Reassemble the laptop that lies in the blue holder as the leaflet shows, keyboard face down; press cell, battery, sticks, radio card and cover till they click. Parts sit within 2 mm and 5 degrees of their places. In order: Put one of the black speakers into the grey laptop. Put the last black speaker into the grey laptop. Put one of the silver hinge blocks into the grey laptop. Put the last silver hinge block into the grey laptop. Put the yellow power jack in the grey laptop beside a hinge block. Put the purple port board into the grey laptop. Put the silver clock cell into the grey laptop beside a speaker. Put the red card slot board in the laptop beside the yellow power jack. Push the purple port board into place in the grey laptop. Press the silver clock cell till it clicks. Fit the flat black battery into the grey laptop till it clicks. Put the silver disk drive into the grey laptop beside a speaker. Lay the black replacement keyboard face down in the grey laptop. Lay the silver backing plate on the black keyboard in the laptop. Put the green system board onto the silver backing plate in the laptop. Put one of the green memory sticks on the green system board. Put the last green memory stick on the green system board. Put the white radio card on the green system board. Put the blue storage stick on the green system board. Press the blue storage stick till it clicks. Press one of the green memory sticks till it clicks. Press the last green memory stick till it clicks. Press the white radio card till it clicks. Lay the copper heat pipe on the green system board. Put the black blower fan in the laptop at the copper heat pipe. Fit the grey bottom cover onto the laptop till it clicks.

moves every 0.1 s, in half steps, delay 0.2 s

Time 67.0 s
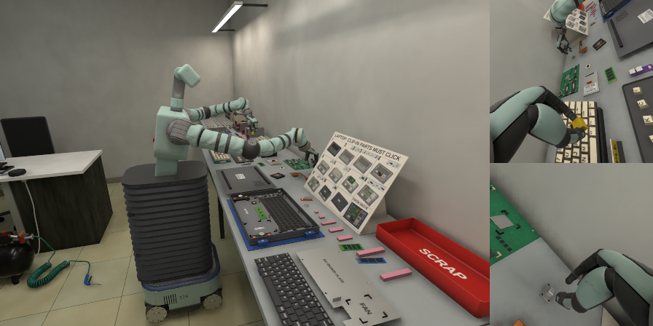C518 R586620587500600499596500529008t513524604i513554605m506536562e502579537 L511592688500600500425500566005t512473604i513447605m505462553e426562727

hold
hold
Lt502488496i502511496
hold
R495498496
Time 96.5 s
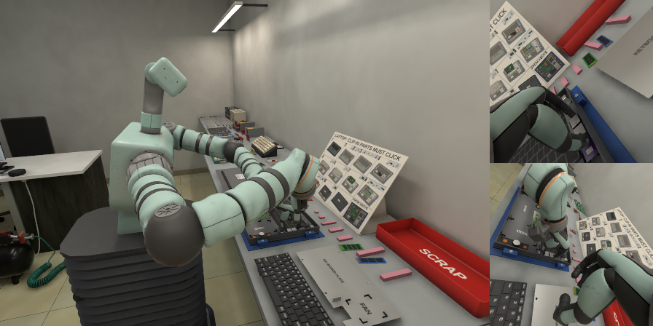C518 R533592408500600501537499593017t513518590i514560592m505536563e470556340 L535624445504600497404503474020t513483604i513440605m505462552e486574511

Lt500503500i500497500
hold
Li500498500m500501504
Li500498500m500502506
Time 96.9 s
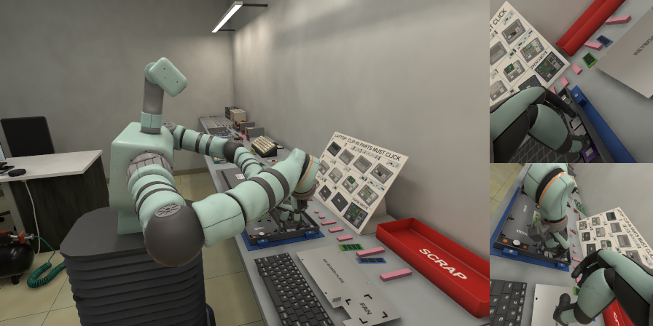C518 R533592408500600501537499593017t513518590i514560592m505536563e470556340 L535624445504600497404503474023t513486604i513438605m505462552e486574511

Lm500501507
R500500513 L497486501m500500505
R505508532500504500500 L497470501m500500504
R515516557500506500500 L492458521500504500500
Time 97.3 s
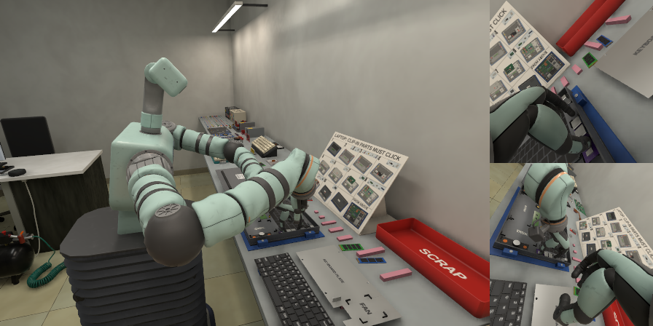C518 R533592409500600501537499593017t513518590i514560592m505536563e471557340 L535623445504600497404503474024t513486604i513435605m505464560e486573511

R523522581500508500500 L483456551500514500500
R528526600498510499500 L471458583502522501500
R532530614498512499500e585564570 L462460607501528503500
R532532619501512498500e580564583 L458464619501530503500
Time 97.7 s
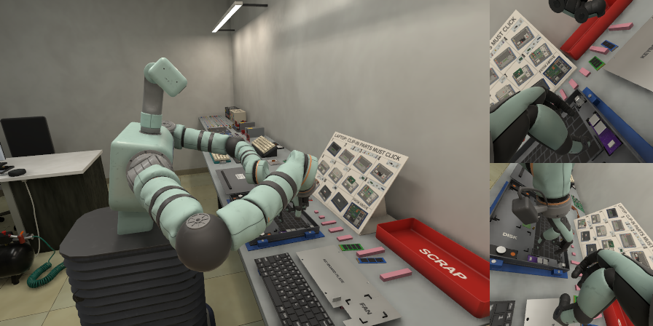C518 R538598425499600500542500591017t513518590i514560592m505536563e484566348 L532615455504600497401503483024t513487604i513435605m505464562e488570526

R532534619501512498500e572556591 L454468622504532501500
R532534614501514498500 L454468622504534501500
R532534614501514498500 L456470622503532503500
R533534617501512498500 L456470622503532503500
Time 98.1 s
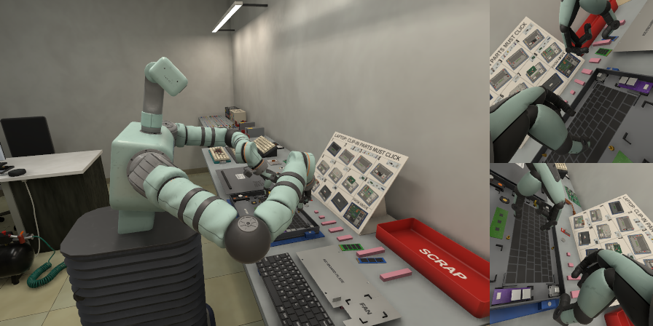C518 R545605448499600500550501587017t513518590i514560592m505536563e497575363 L524609478503600497400503504025t513487604i513435605m505464562e483568550

R533536617501512498500 L456470622504534501500
R533536617501514498500 L456470622504534501500
R534534615501514498500 L454470622503532503500
R530534607501512498500 L454470622503532503500
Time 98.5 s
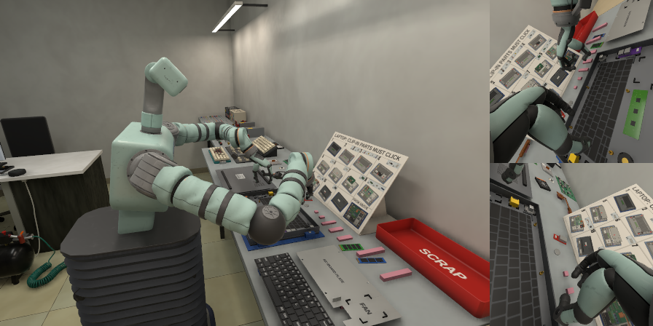C518 R553614474499600499557501582017t513518590i514560592m505536563e508582386 L514602505502600498404502529025t513487604i513435605m505464562e465565578

R525534597501510498500 L457468621502534501500
R520536572501508496500 L459470615502532501500
R510538536 L462472606502528501500
R505530510503502499500 L470476585502524501500
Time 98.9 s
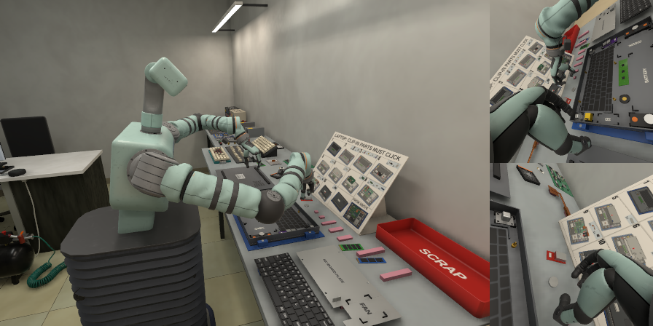C518 R559622497499600499564502577017t513518590i514560592m505536563e511584411 L505596532501600499415501552025t513487604i513435605m505464562e436556596

L477482560502518501500
L487488536502510501500
R499498497 L494492515
hold
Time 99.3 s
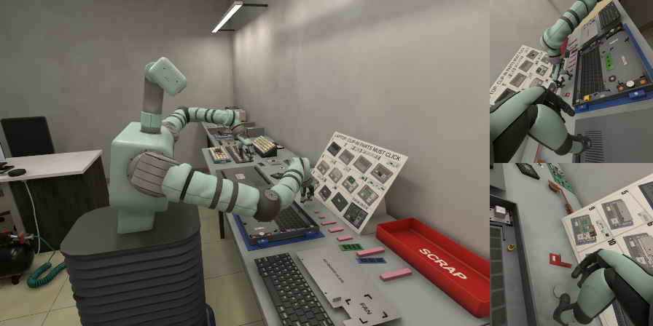C518 R560627500500600500565500576017t513518590i514560592m505536563e510587417 L498592549501600500425501566025t513487604i513435605m505464562e417546599

hold
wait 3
R500496496 L498498495
R500496494 L498498493
hold
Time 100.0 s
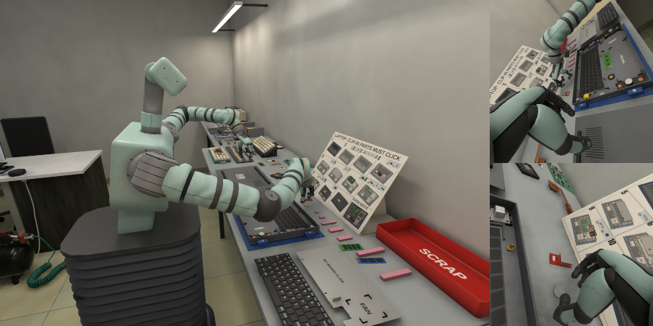C518 R560627500500600500565500576017t513518590i514560592m505536563e510587417 L498592549501600500425501566025t513487604i513435605m505464562e416546599

hold
R498510499500502500500
R497524501
R496526499
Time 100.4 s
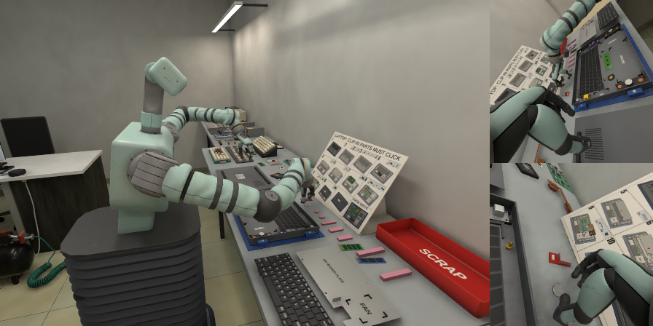C518 R561627500500600500565500576017t513518590i514560592m505536563e510587417 L498592549501600500425501566025t513487604i513435605m505464562e417546599

R497522497
R499512497
hold
hold
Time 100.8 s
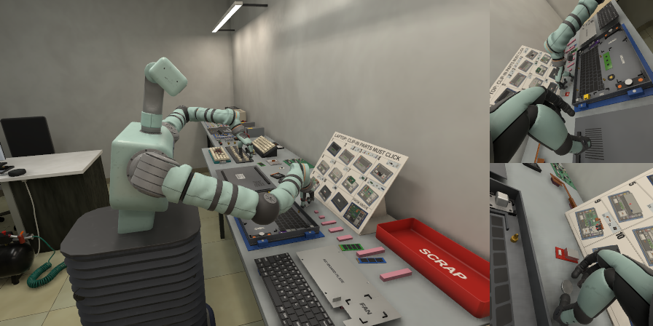C518 R561633500500600500566501575017t513518590i514560592m505536563e509589418 L498592549501600500425501566025t513487604i513435605m505464562e417546599

hold
Rt501505500i500496500 Lt500498500i500502500
Lt500494499i500506499m500500499
Ri500496501 Lt500499500i500501500m500499500
Ri500496501 Lt500495500i500504500m500500499
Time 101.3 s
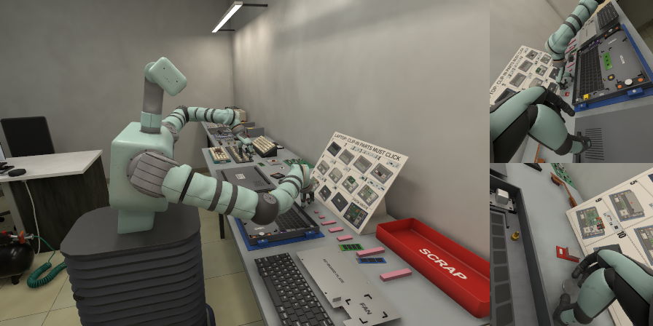C518 R561633500500600500566500575016t514519590i514559591m505536563e509589418 L498592549501600500425501566024t513486604i513436605m505464562e417546599

Rt500502500i500496501 Lt500501500i500499500m500500501
Rt500502500i500495500 Li500499500
Rt500503500i500495500
Rt500503500i500495500
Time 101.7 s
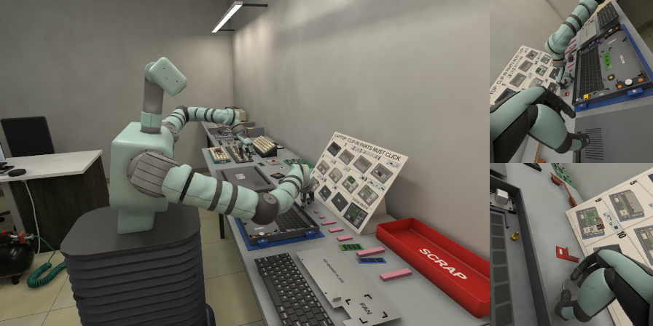C518 R561633500500600500566500575009t514524590i515554591m505536563e509589418 L498592549501600500425501566019t513483604i513439605m505464562e417546599

Rt500500499i500499499m500500499
Rt501502498i501497498m500500498
Rm500500497
Rt500503499i500496499m500500497
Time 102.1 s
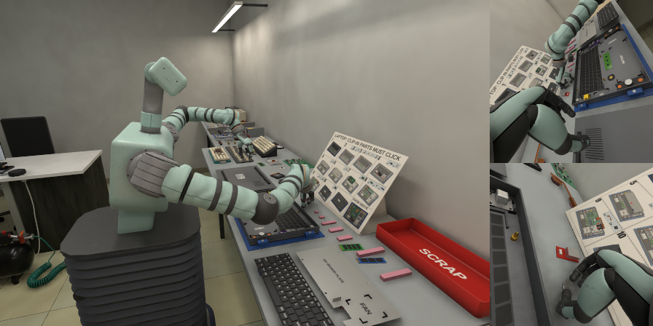C518 R561633500500600500566500575007t514524590i515553591m505536562e509589418 L498592549501600500425501566021t513484604i513438605m505464562e417546599

Rm500500497
R496498499m500500497
R496492499
R498484499m500500497
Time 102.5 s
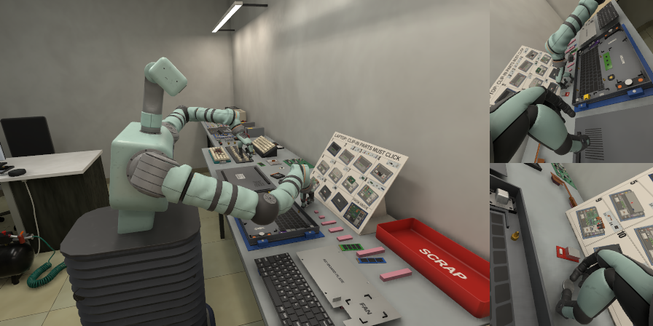C518 R561633500500600500566500575007t514525590i515553591m505536558e509589418 L498592549501600500425501566021t513484604i513438605m505464562e417546599

R498466499
R499444497
R477436500501494498500
R437442502500484500500m500501499
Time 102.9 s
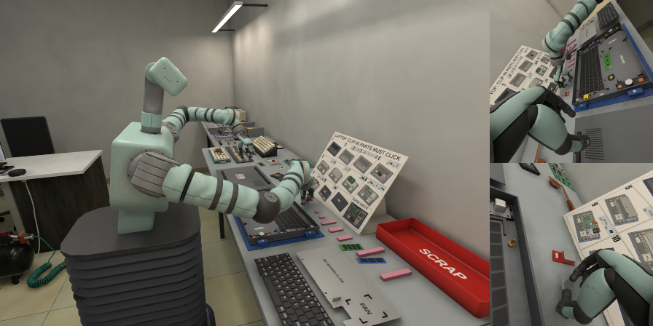C518 R561628500500600500566500575007t514525590i515552591m505536555e509588418 L498592549501600500425501566021t513484604i513438605m505464562e417546599

R404460505502474501500
R380480506502466501500
R367494508499464502500
R364498509499464502500
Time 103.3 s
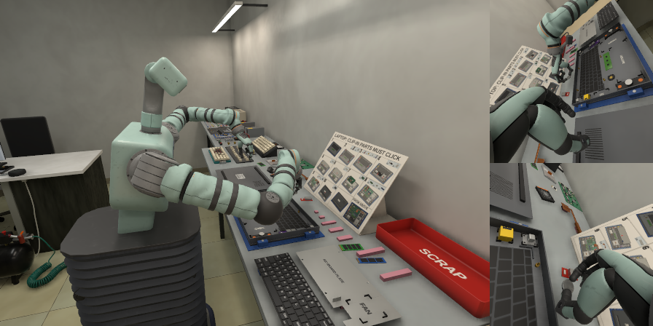C518 R545618501501600501554499584007t514525590i515552591m505537554e511586413 L498592549501600500425501566021t513484604i513438605m505464562e417546599

R369500506499464502500
R380500506499466502500
R406510505499474502500
R444526502499484502500
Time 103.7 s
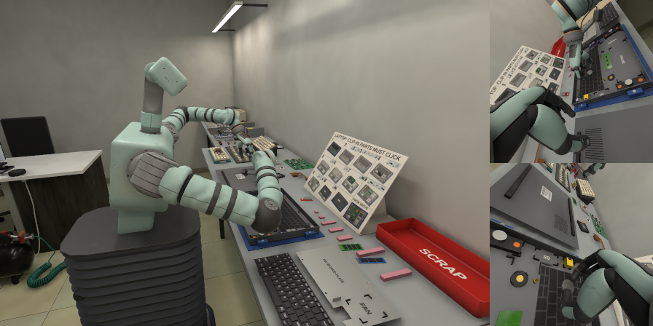C518 R517618503501600500530499596007t514525590i515552591m505537554e509590408 L498592549501600500425501566021t513484604i513438605m505464562e417546599

R475526499
R490512498
R496500499501498503500
hold
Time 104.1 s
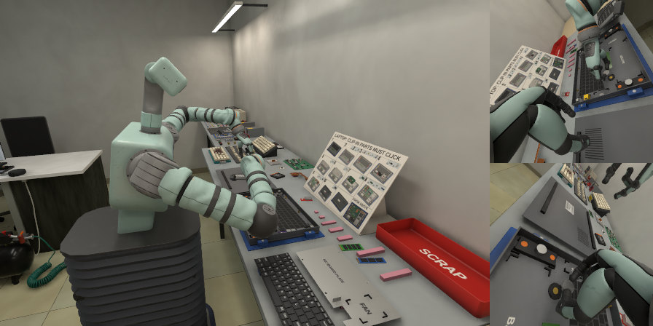C518 R506623504501600500520500598007t514525590i515552591m505537554e507594409 L498592549501600500425501566021t513484604i513438605m505464562e417546599

R499498497500500500500
hold
R498498499
R498510499501500503500
R499522497503498503500
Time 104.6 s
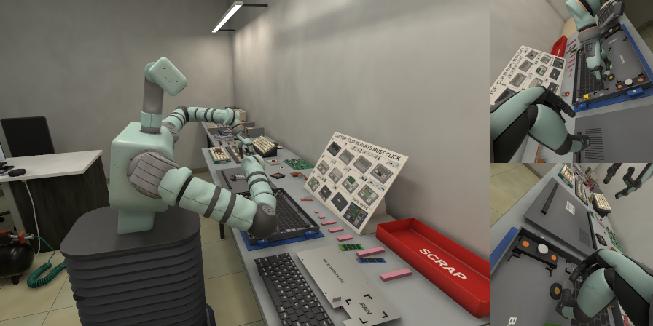C518 R506623504500600500519500598007t514525590i515552591m505537554e507594409 L498592549501600500425501566021t513484604i513438605m505464562e417546599

R498524495503498503500
R497520497
R499510497
hold
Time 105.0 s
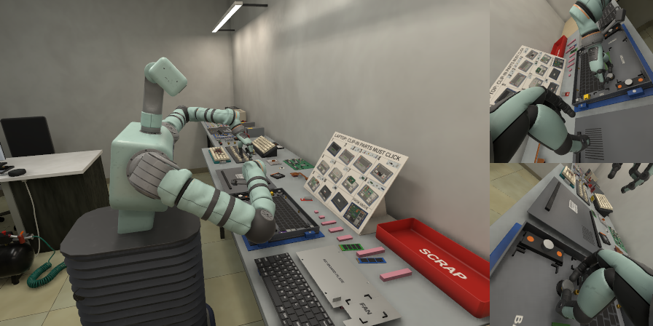C518 R506628503497600501518499598007t514525590i515552591m505537554e506597408 L498592549501600500425501566021t513484604i513438605m505464562e417546599

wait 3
R498498499
R500500500
hold
hold
Re506490500
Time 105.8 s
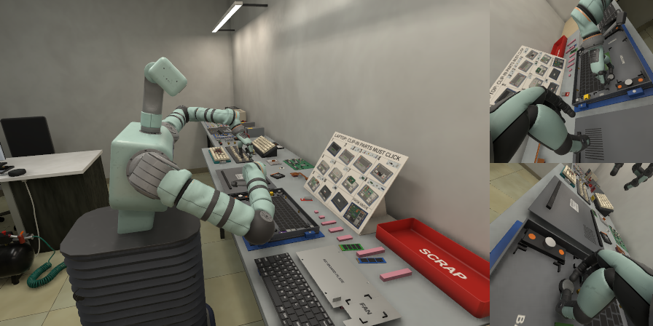C518 R506629504497600502518499598007t514524590i515552591m505537554e505598408 L498592549501600500425501566021t513484604i513438605m505464562e417546599

Re523460496
Re532438495
Re530430499
R499498497e523444500
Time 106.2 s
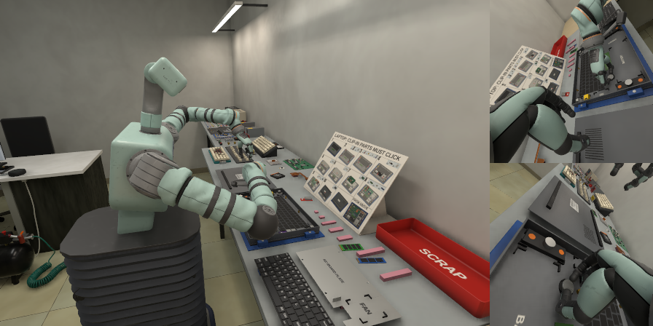C518 R506629504498600502518499598008t514524590i515552591m505537554e507594407 L498592549501600500425501566021t513484604i513438605m505464562e417547599

Re510472502
hold
hold
hold
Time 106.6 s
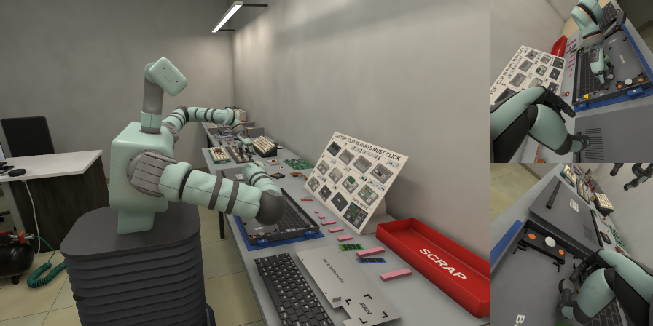C518 R506629504498600502518499598008t514524590i515552591m505537554e512583407 L498592549501600500425501566021t513484604i513438605m505464562e417547599

Rt500502499i500498499
Rt500501500i500499500
Rt500499500i500501500
Rt500498500i500502500
Rt500497500i500503500
Rt500497500i500503500
Rt499496500i499504500
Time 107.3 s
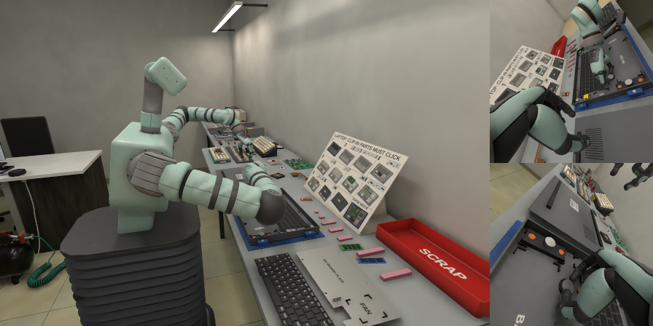C518 R506629504497600501518499598009t514523590i515553591m505537554e512582407 L498592549501600500425501566021t513484604i513438605m505464562e417546599

Rt499496500
R499494497t499498500i499502500m500500502 L501500496
R499478497t500501500m500499505 L520506486500494500500
R501460492i500501500m500500505 L542516473500486500500
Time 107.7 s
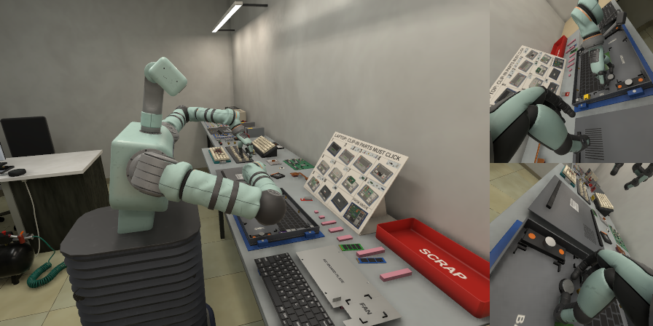C518 R506629504497600501518499598016t514519590i514557591m505537554e512582407 L498592549501600500425501566021t513484604i513438605m505464562e417547599

R508450467500502500500m500500505 L568528461500480500500
R516446435500506500500m500500504 L587536450500474500500
R524446407500508500500 L599540441500470500500
R530450385498508499500 L604542439501468498500
